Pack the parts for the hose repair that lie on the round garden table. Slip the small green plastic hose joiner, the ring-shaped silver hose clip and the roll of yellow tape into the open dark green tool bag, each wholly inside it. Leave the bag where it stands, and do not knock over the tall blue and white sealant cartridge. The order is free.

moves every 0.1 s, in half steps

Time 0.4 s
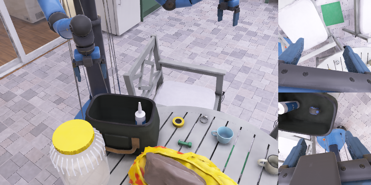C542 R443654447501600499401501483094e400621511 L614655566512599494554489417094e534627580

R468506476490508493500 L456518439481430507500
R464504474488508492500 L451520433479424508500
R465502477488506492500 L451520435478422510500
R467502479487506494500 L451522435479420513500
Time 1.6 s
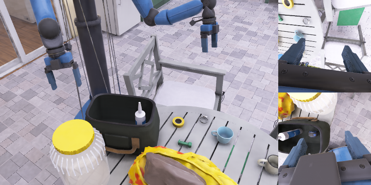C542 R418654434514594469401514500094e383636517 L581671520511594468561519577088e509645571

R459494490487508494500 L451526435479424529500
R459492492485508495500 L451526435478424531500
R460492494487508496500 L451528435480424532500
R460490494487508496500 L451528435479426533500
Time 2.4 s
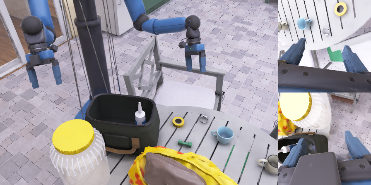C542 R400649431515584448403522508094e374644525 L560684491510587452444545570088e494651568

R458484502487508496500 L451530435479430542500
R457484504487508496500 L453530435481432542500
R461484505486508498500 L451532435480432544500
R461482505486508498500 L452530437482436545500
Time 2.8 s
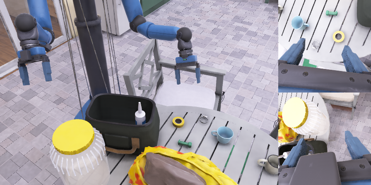C542 R392646432514579440404525511094e369647530 L550690478509583445410530530088e489652567

R458480508486508498500 L457528443483440543500
R462480509486506498500 L465524452485448537500
R473486506490504499500 L470520462489460530500
R484492504496504499500 L480510475492476519500
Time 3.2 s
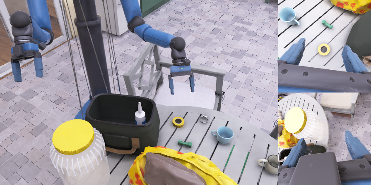C542 R384642433512572432405528513094e366650534 L542696466509579439401502488088e487652564

R496496501498502499500 L492504491496490507500
R500500500
hold
hold
L500498500
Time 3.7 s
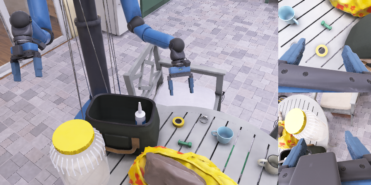C542 R384642433512572431405528513094e366650535 L541696466509579439401500486088e486652565

hold
L500498500
L500498500
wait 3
R500508500e500508500 L500508500e500508500
R500522500e500522500 L500522500e500522500
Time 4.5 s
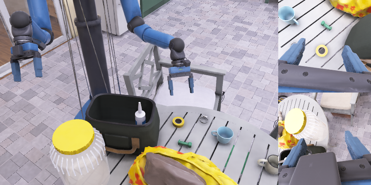C542 R384642433512572431405528513094e366651535 L541696466509578439401500486088e487652564

R499536502e500536500 L500536500e500536500
R500546500e499544504 L500546500e500542500
R500552500e498544506 L500552500e500542500
R500546500e499542504 L500546500e500540500
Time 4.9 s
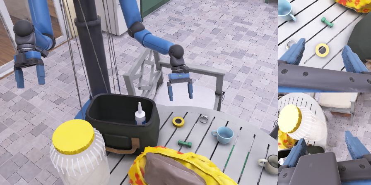C542 R384653433512572432405528513094e366660536 L541707466509579439401500486088e486661564

R499538502e500540500 L499538502e500540500
R499536502e501540498 L499536502e500540500
R500540500e500540500 L499540502e500540500
R500538500e500540500 L500538500e501540498
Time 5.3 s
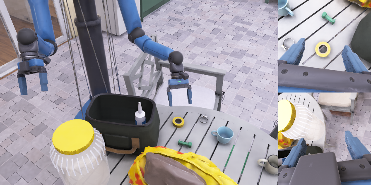C542 R384662434512572431405528513094e366668536 L541716466509579439401500486088e486670565

R500540500e500540500 L500538500e501540498
R500538500e501540498 L500536500e501540498
R500536500e501540496 L500534500e501540498
R500526500e502538492 L500528500e501540498
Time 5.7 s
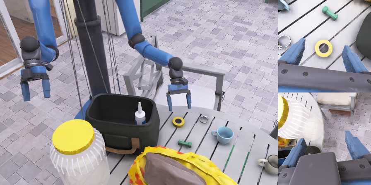C542 R384670433512572431405528513094e366677536 L541724466509579439401500486088e486679564

R499512502e502522494 L500514500e501524498
R499502502
hold
hold
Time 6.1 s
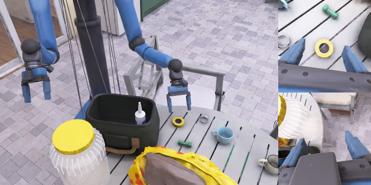C542 R384672434512572431405528513094e366680535 L541726466509578439401500486088e486682564

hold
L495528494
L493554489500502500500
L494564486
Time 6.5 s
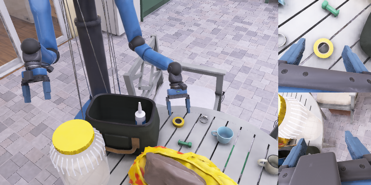C542 R384672434512572431405528513094e366680535 L540732464508579439401500487088e487682564

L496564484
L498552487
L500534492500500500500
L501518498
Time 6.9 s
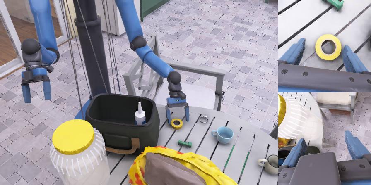C542 R384672434512572432405528513094e366680535 L540743461508579439401500487088e489680560

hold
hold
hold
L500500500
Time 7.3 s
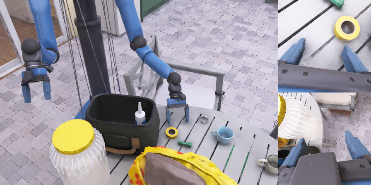C542 R384672434512572431405528513094e366680535 L540744462508579439401500487088e489680560

hold
L499488491500502500500
L496468480500506500500
L488460465498510499500
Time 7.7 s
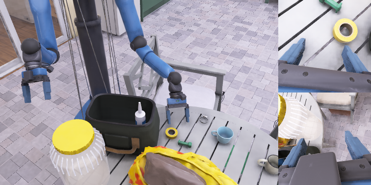C542 R384672434512572431405528513094e366680535 L540741459507579438401500489088e489679559

L473468452498510501500
L465490450498508501500
L469518459498506499500
L480534471
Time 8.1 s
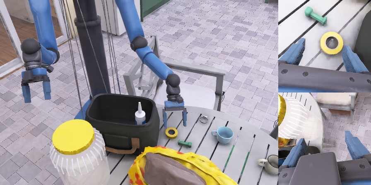C542 R384672434512572431405528513094e366680535 L533739449503578437400500496088e490676552

L492532485
L498520493
L500510500
hold
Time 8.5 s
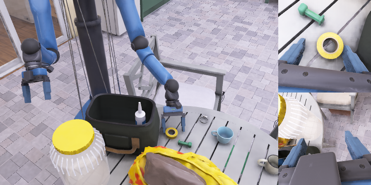C542 R384672434512572431405528513094e366680535 L532744447503577437400500496088e491674549

hold
hold
L509488524502506501490
L518476543502512501500
